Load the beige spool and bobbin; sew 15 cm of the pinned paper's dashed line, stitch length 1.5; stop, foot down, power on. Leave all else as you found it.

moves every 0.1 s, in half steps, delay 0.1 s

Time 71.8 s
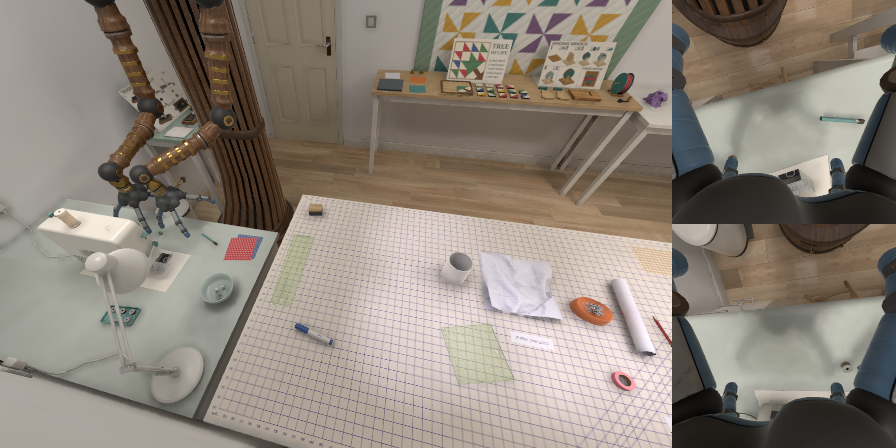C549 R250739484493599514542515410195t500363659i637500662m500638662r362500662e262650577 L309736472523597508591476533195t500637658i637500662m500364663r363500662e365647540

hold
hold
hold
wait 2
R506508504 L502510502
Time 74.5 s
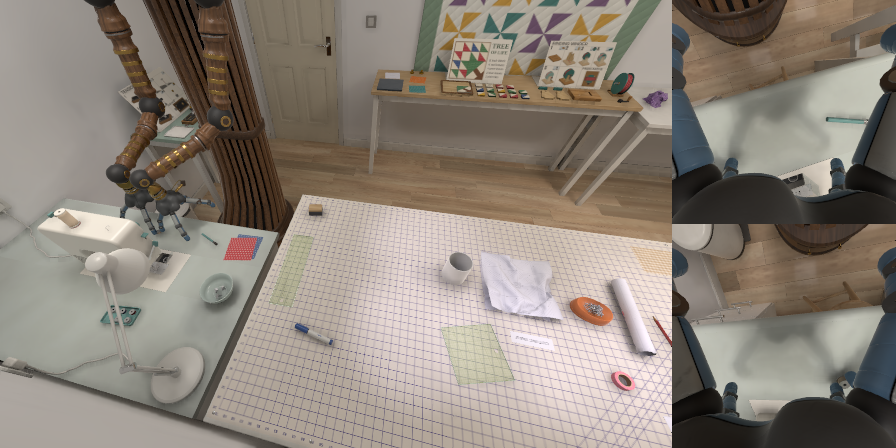C549 R254743487493599514540515410195t500363659i637500662m499638662r362500662e263650579 L308740471523597508591475533195t500637658i637500662m500363663r363500662e363646537

hold
hold
Lm500492494
hold
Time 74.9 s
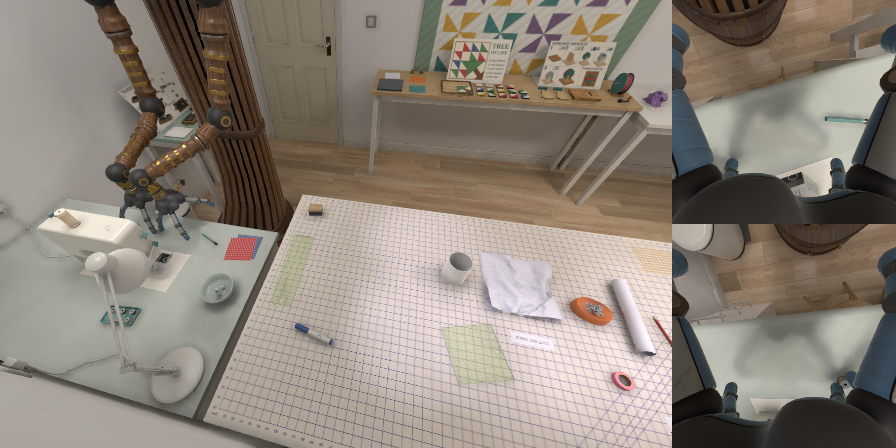C549 R255742487493599514540515410195t500363659i637500662m500638662r362500662e263650579 L308739471523597509591475533195t500637658i637500662m499363662r363500662e363646537

L500496498498500502500m500492494
R506498500 L502496496m500492494
R515498487m505502499 L511496485
R527498476 L520496473m500492493
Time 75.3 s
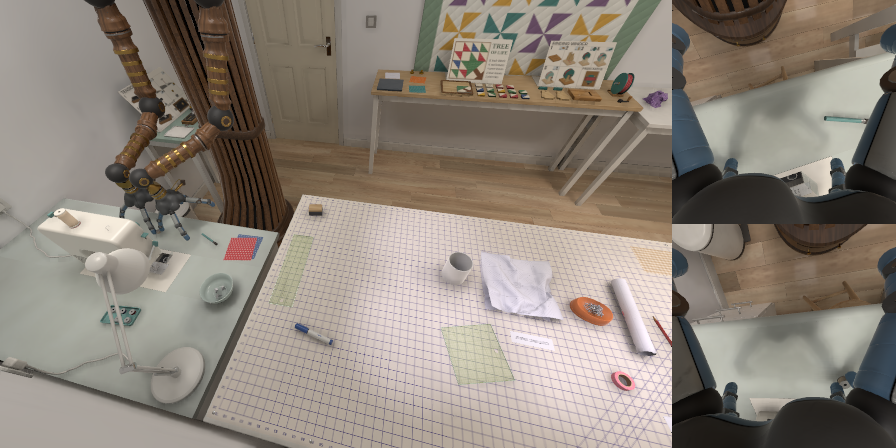C549 R255742486493599514540515409195t500363659i637500662m500638662r362500662e263650579 L308739471523597508591475533195t500637658i637500662m500362662r363500662e363646538

R534498468 L528496462
R538498463 L531496460m501492493
R538498461m505499500 L533496460
R538496461 L532496462m500490493
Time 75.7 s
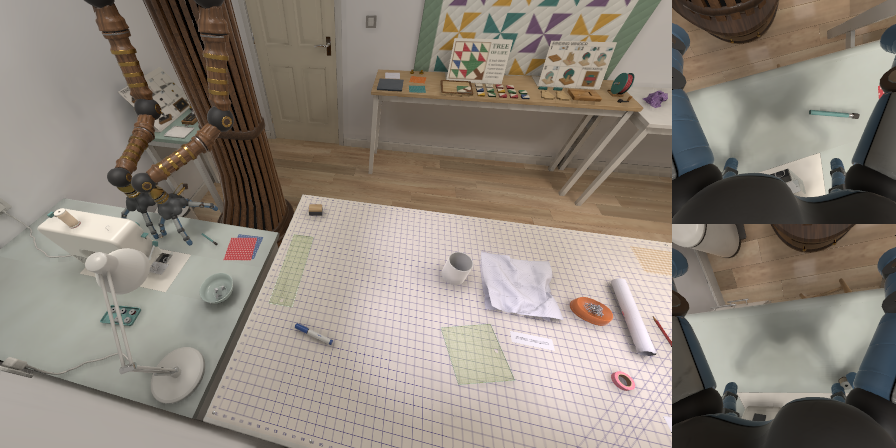C549 R261742478493599514540516410195t500363659i637500662m500640661r362500662e262649572 L315739463523597508591476533195t500637658i637500662m500364662r363500662e364645535

R538496463m504499500 L531496460m500490492
R538496463 L531496460
R538496461 L531496458m499491493
R538498461 L531496458
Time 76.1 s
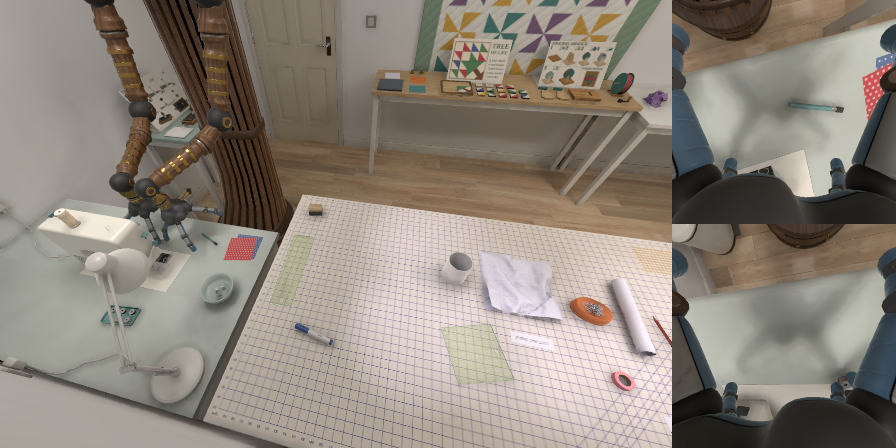C549 R269742470493599514539516409195t500363659i637500662m500638662r362500662e261647562 L322739454523597509591476533195t500637658i637500662m501363662r363500662e365645532

R532500462 L527498458m499490492
R526500462 L519498461
R518500465 L510498461m499491493
R510500467m504502499 L506500464
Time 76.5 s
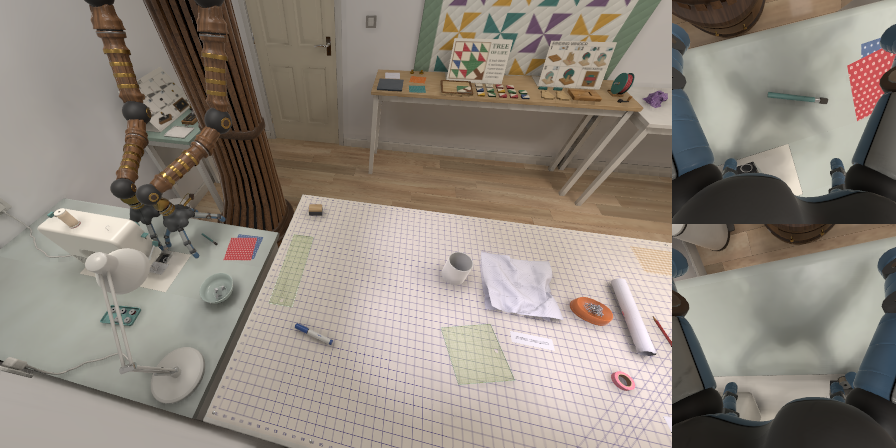C549 R274742461493599514539516409195t500363659i637500662m500637662r362500662e262643551 L328739446523597509591475533195t500637658i637500662m501362661r363500662e365643526

R506502470 L500500464
R504504470 L498500466
R504502472 L496500468m499492493
R505500478m505499500 L498500476
